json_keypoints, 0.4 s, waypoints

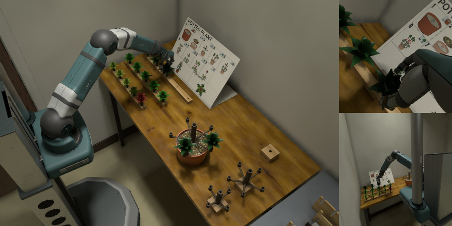R 675 316 844, -2 4 -100, 93 38 0, 42, tips 15 8 124, 15 86 125, 6 44 74. Base. Camera 104 -806 1976, 29 56 -77, 88 -47 0
{"arm": {"points": [677.3, 310.6, 964.2, 646.5, 303.8, 844.4, 703.8, 327.2, 844.3], "thumb": [14.9, 7.8, 124.1], "index": [15.2, 85.7, 125.3], "middle": [6.4, 43.7, 74.1]}, "base": [0.0, 0.0, 0.000]}

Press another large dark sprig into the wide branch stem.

{"arm": {"points": [676.9, 310.9, 964.3, 650.1, 305.5, 844.4, 699.8, 325.4, 844.3], "thumb": [14.9, 13.8, 124.1], "index": [15.2, 79.6, 125.3], "middle": [6.4, 43.7, 74.2]}}
